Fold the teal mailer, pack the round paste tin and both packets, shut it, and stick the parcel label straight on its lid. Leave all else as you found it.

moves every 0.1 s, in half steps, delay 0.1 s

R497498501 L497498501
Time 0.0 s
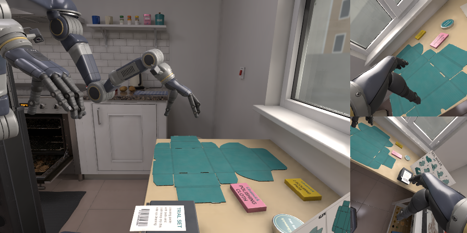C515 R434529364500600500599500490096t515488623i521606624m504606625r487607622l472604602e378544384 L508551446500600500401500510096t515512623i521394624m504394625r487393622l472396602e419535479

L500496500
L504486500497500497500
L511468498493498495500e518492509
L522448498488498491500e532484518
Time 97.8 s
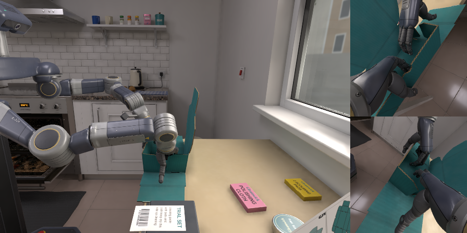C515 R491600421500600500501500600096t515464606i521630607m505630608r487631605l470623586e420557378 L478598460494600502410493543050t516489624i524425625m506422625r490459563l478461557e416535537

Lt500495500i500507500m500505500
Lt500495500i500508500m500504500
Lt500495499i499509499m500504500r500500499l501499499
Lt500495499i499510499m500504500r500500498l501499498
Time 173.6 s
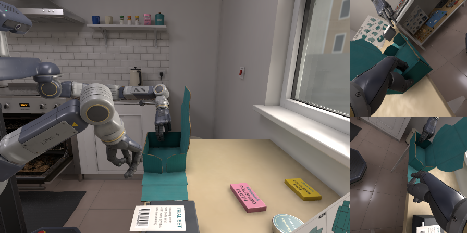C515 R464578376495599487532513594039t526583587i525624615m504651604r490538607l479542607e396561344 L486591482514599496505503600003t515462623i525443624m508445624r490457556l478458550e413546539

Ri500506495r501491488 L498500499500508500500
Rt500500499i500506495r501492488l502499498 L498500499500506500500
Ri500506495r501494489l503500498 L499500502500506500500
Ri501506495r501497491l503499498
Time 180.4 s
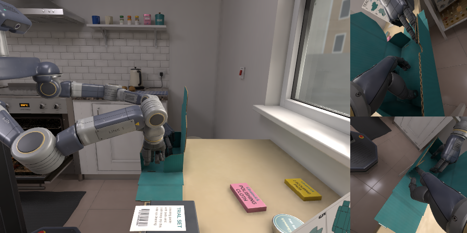C515 R480594408503597476487524596052t528584588i526647592m505655601r490537559l479537555e417556368 L490598464516598506456502590070t515496624i524411625m507411625r490460566l479461560e415545537

R497500501500498500500m500501498
Ri505501498m500504495
Ri505500500
Ri506499501m500503496 Lt500502500i500498501
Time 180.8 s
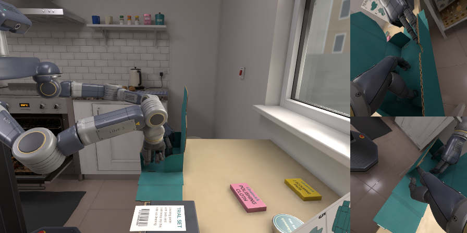C515 R480594409503597476487524596053t528584588i527650589m504653603r490537559l479537555e417556369 L490598464516598507456501590070t515496625i524411625m507411625r490460566l479461560e415544536

Ri506497503m500499500 Lt500497500i500502501m500502500r500500499l500500499
Ri506496505m500498502 Lt500493500i500504501m500505500r500500497l500500498
R497500497500500500500i505493508m500498503 Lt501487500i500507500m500507499l501500497
R500502478502508501500i504489512 Lt501486500r500500497
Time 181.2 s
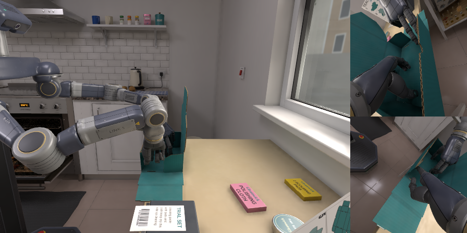C515 R480594409503597477487524596053t528584588i528648591m504655600r490537559l479537555e417556369 L490598464517598506457502590068t515496625i524412626m507413625r490460565l479461559e415544537

R501502458504518501500i502488512e485502471 Lt501490500i500505500m500501500r500500497l501499497
R494500453504524500500i497491509m500500499 Lt501494499i500504500m500498500r500500497
R486500458504526500500i494500501m500501498 Lt501498499i500502500m500496500r500500497l500500498
R480502467504524500500i496507494m500503496 Lt501501500r500499497l500499498
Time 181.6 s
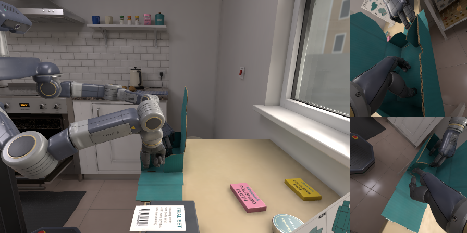C515 R479594402500598479499521598045t528584588i530635605m504653602r490537559l479537555e414557363 L490598463516598507457501590059t514489625i524412625m507417625r490460562l479460555e415544536

R478502473504522500500i499508492 Lt501503500i500500501m500497500r500499499l500499499
R476502474506522500500i501505494 Lt501504501m500498501r500498500l500499501
R476502472506524500500 Lt501505500i500499500r500499502l500500502
R488504463505528498500m500501498 Lm500499500l500501502
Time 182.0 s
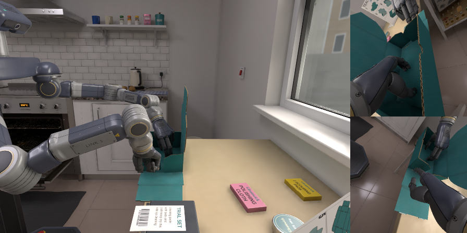C515 R475594395497599483516517597050t528584588i527642598m504655601r490537559l479537555e407563356 L490598463517598506457502590062t514490624i523413626m507413625r490459560l479459554e415545537

R503504458505530498500i500501499 Lt501504500r500501502l500501502
R522504470504532500500 Lr500501502l500501502
R533508491504534500500m500503496 Lt501504500m500499500
R536508518505534498500 Lr500500502l501500502
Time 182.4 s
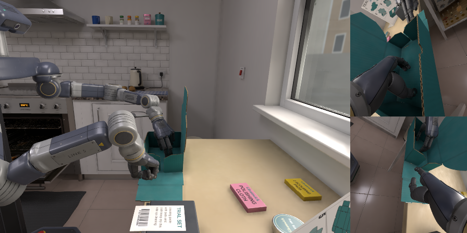C515 R475595388495599488538513592050t528584588i527644597m504653603r490537559l479537555e401567352 L490598463517598506457501590063t514491624i523413625m507412625r491460562l478460556e415545536

R530506539503530497500e510502512
R511498557497514501500m500502497
R490490567492496505500
R494488568487490506500
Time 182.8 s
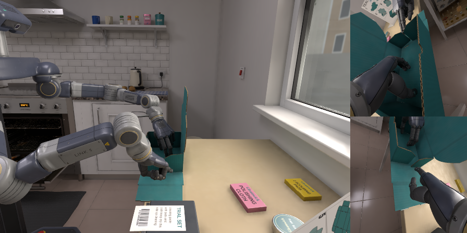C515 R481597395493599491555512583050t528584588i527644597m504654601r490537559l479537555e403567355 L490598463517598506457501590064t514491624i523413625m507411625r491460564l479461558e415545536

R506488564487490506500
R514490559490498505500m500504495
R517494551492504505500m501505493
R522496543492506504500m501505493
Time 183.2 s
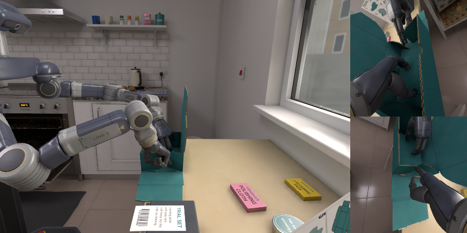C515 R481594408489598482550521584050t528584588i527644597m504654602r490537559l479537555e411563362 L490598463517598506457501590065t514491624i523413625m507411625r491460564l479461558e415545536

R526496533494506504500m501505493
R521496523497504503500
R515496512497502501500m500505493
Rm498504494
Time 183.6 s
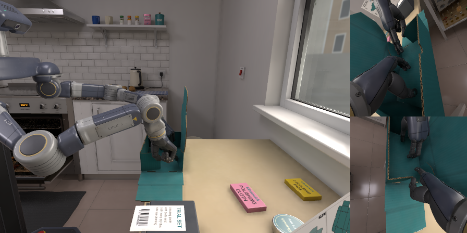C515 R486593415485596478553527581052t528584588i527644597m505659595r490537559l479537555e417558370 L490598463517598506457501590065t514491624i523413625m507411625r491460564l479461558e415545536

R502500501m497502496
Rm494501497
Rm493497504
Rm491489512
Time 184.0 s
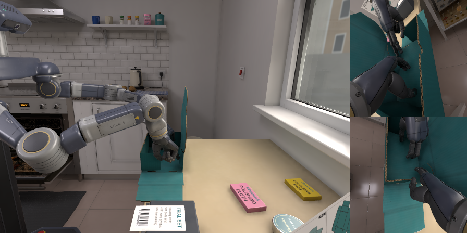C515 R487593416485596477552527581053t528584588i527644597m506660593r490537559l479537555e418557371 L490598463517598506457501590065t514491624i523412625m507411625r491460564l479461558e415545536

Rm491488513
R500500500m495488512
R495500496m502494507
R478502479503496497500m508497504
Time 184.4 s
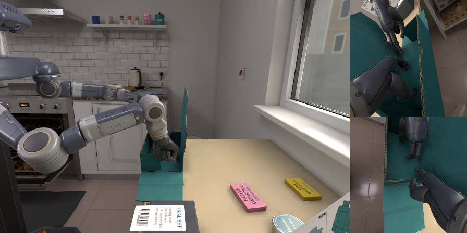C515 R487593416485596477553527581047t528584588i527644597m498647607r490537559l479537555e418557371 L490598463517598506457501590065t514491624i523412625m507411625r491460564l479461558e415545536

R462506458508492495500m513503498e463530445
R463508445511492493500t500498501m513510489
R471510440511494493500t501496504m506512487 Lt501502500
R484512434513502494500t501494506m496507492
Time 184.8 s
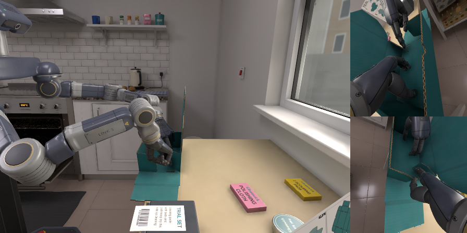C515 R482594408489598482551521583046t527585585i527644597m511648608r490537559l479537555e411562362 L489598463516598506457502590066t514493624i524413625m507411625r491460564l479461558e415545537

R489512426513510494500t501494507m492501499
R470502420508508495500t500499502m493498502
R451490426t500503498e447516452
R464490454t500504496e469504469
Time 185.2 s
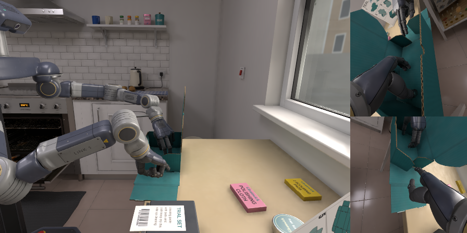C515 R477596393494599491555511583055t528579592i527644597m505654601r490537559l479537555e401569353 L489598463516598506457502590066t514493624i524413625m507411625r491460564l479461558e415545537

R487496484
hold
hold
hold
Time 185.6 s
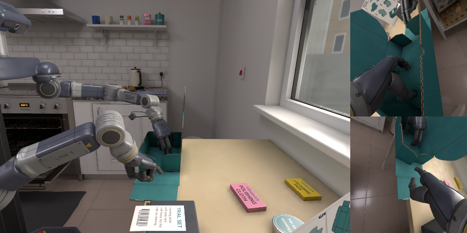C515 R473594387494599491555511583050t528583588i527644597m504653602r490537559l479537555e396570349 L489598463516598506457502590067t514494624i524413625m507411625r491460564l479461558e415545537

hold
R476502502497488501500
R453504506497476501500
R454504519497470501500
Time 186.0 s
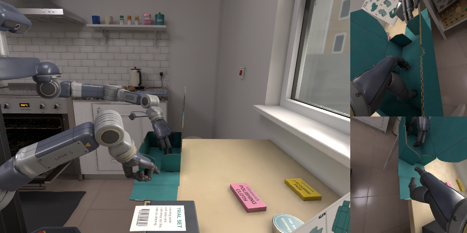C515 R469595387494599489550512586050t528583588i527644597m504653602r490537559l479537555e396570349 L489598463516598506457502590067t514494624i524413625m507411625r491460564l479461558e415545537

R471504532497470501500
R500500534497474503500
R525498531495478502500
R537496527495478502500
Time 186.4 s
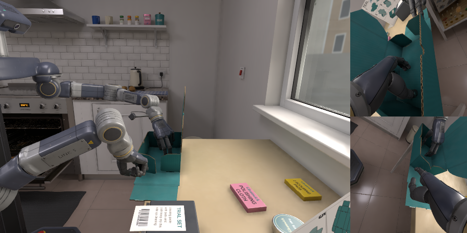C515 R466595393496599486531515594050t528583588i527644597m504653602r490537559l479537555e396571350 L489598463516598506457502590067t514494624i524413625m507411625r491460564l479461558e415545536

R537496527495476502500
R534494534494472500500
R532494540492470499500
R523496536494474500500
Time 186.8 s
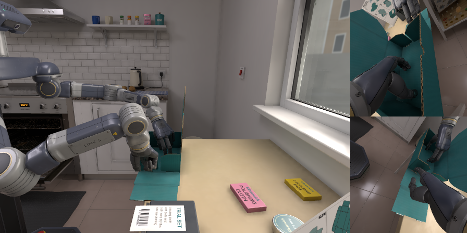C515 R474594399498598481512519597050t528583588i527644597m504653602r490537559l479537555e407564356 L489598463516598506457502590067t514494624i524413625m507411625r491460564l479461558e415545537

R512500526496484500500m500500501
R499500502500500500500m500501500
R489500479504514500500
R481502470504522500500i501502498m500499500e470516465
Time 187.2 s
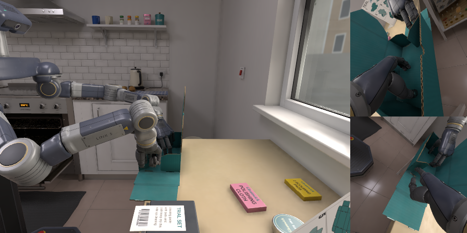C515 R475594401499598479507521598051t528583588i527643597m504654601r490537559l479537555e410561360 L489598463516599506457502590067t514494624i524413625m507411625r491460564l479461558e415545537

R477504470504524500500i500501499m500500499
R476504474507522498500m500500499
R476502474506520500500i500499501
R472494460502512501500m500500501
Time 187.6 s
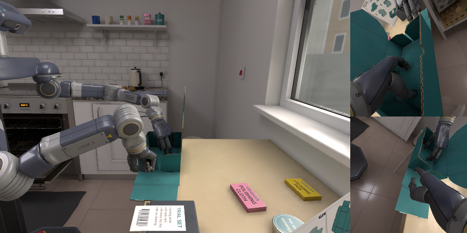C515 R470594395496599484523516596051t528583588i527644596m504654601r490537559l479537555e402566353 L489598463516598506457502590067t514494624i524413625m507411625r491460564l479461558e415545537

R473486447500504500500
R482490461
hold
Rm500500499
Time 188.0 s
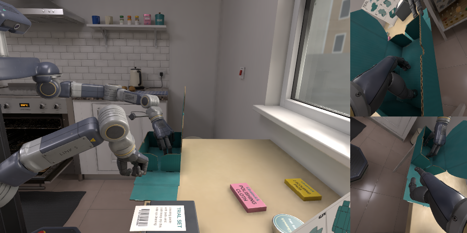C515 R466593387496599484525516596051t528583588i527644597m504654602r490537559l479537555e398567349 L489598463516598506457502590067t514494624i524413625m507411625r491460564l479461558e415545537

hold
Rm500500499
hold
R502500501
hold
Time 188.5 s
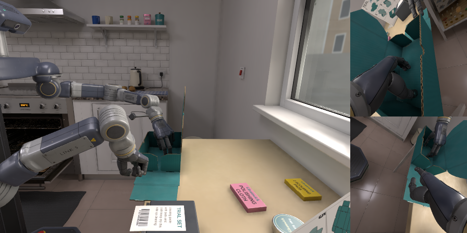C515 R466593387496599484525516596050t528583588i527644597m504653601r490537559l479537555e398567349 L489598463516598506457502590067t514494624i524413625m507411625r491460564l479461558e415545536

hold
hold
R469510486508512495500
R438518472516526491500
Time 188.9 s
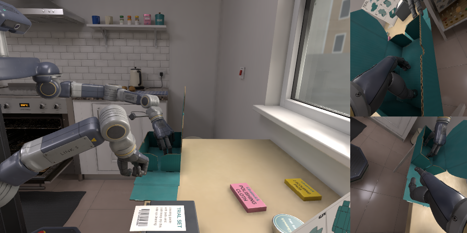C515 R466593387496599485526516595050t528583588i527644597m504653601r490537559l479537555e398567349 L489598463516598506457502590067t514494624i524413625m507411625r491460564l479461558e415545536

R425520466519530488500m500500501e393574479
R428520469519530488500
R431526472521530491500
R438536477521528491500
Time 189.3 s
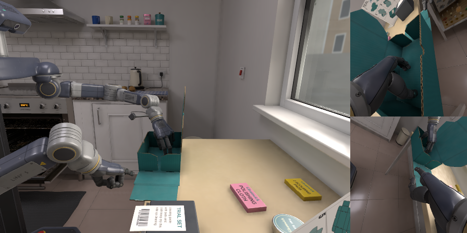C515 R450598381504600500547498588051t528583588i527644597m504654602r490537559l479537555e377583346 L489598463516598506457502590067t514494624i524413625m507411625r491460564l479461558e415545537

R452554484519528490500
R471570493519528490500
R482578502519530490500
R497574507519528490500
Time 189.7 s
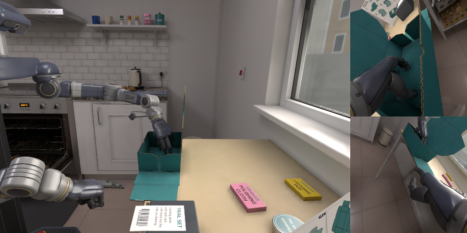C515 R441610378514598513565481574051t528583588i527644597m504654602r490537559l479537555e356599360 L489598463516598506457502590067t514494624i524413625m507411625r491460564l479461558e415545536

R540546507511516493500e496510522
R577514501
R560484493498498499500
R525466490498494499500
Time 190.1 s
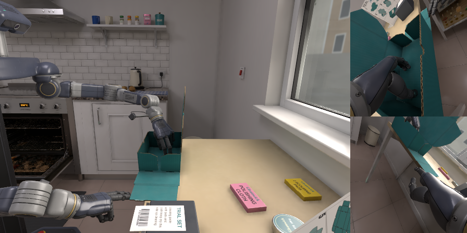C515 R451618379519597518571474566050t528583588i527644597m504653602r490537559l479537555e354603366 L489598463516598506457502590067t514494624i524413625m507411625r491460564l479461558e415545536

R507460492499494497500m500501497
R504460495497494497500m500504494
R505460498494494498500m499505493
R509460499493494497500m499503495
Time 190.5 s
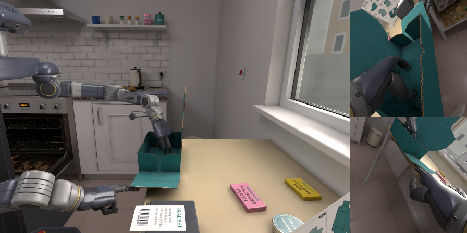C515 R453610377520597517567474569051t528583588i527644597m505655599r490537559l479537555e359599359 L489598463516598506457502590067t514494624i524413625m507411625r491460564l479461558e415545536

R508460501491494496500m499500500
R508460501491494496500m500496505
R509462504493494497500m500495507
R511462506493494497500m501495507
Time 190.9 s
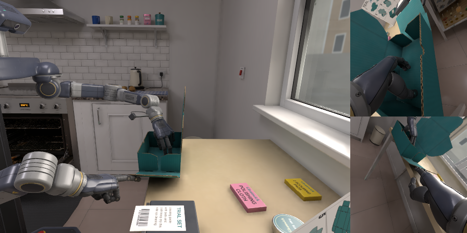C515 R455601377521597511563478574050t528583588i527643597m504653603r490537559l479537555e364593353 L490598463516598506457502590067t514494624i524413625m507411625r491460564l479461558e415545536

R512460509489492496500m501495506
R515458510489492496500m501500500e529466473
R517458513488490498500i498502497m500503497
R517460513488490498500i498503496m500504495
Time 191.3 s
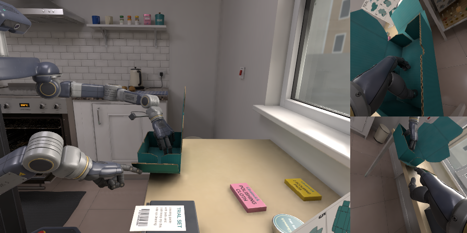C515 R458593378523597505558483579048t528583588i527642598m505650606r490537559l479537555e369589349 L490598463516598506457502590067t514494624i524413625m507411625r491460564l479461558e415545536

R518462515487490495500i497504494
R519462518487488495500i499504495m500502497
R525464518487482495500i500502498m500505493
R533468519487476495500i502498504
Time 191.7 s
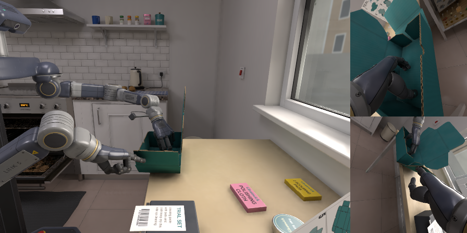C515 R463584381526597496548491587050t528583588i525645594m505652604r490537559l479537555e379579344 L490598463516598506457502590067t514494624i524413625m507411625r491460564l479461558e415545536

R537472520487474495500i503495506
R538472523489474494500i504495506
R540474526490474492500i501499501m499505493
R540476530488474491500i499502498
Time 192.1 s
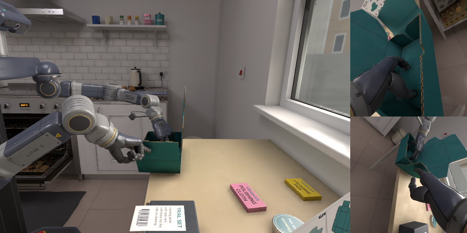C515 R471578385530595494532496595049t528583588i529641600m505653603r490537559l479537555e388572344 L490598463516598506457502590067t514494624i524413625m507411625r491460564l479461558e415545536

R540478536488474493500i498503497m498505493
R540478543489474496500m498505493
R539482549491474496500m498505493e550456525
R536488548491476496500i500501499m499505493
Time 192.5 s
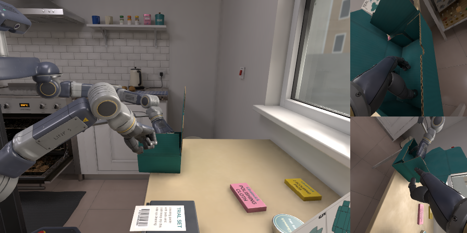C515 R481573394536593492510505599052t528583588i527644597m503656599r490537559l479537555e402561349 L490598463516598506457502590067t514494624i524413625m507411625r491460564l479461558e415545536

R521494529495486496500i500501498m501505493
R507498511m502505493
Ri500502498m503504493
Ri500504496m503503495
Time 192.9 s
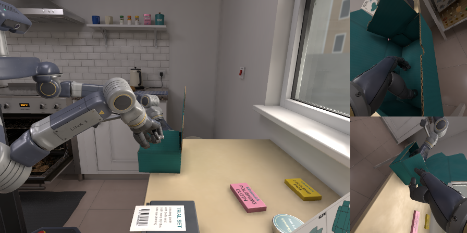C515 R484572398538592492504507600053t528583588i527643598m504660594r490537559l479537555e405558351 L490598463516598506457502590067t514494624i524413625m507411625r491460564l479461558e415545536

R500500504t497485517i498492509m501481518r500497515l502497511
R500494522504500501500t487441536i494449530m499435531r499514551l500507540
R500488539506500500500t487440533r497538559l493540552
R501486548509500499500i497463514
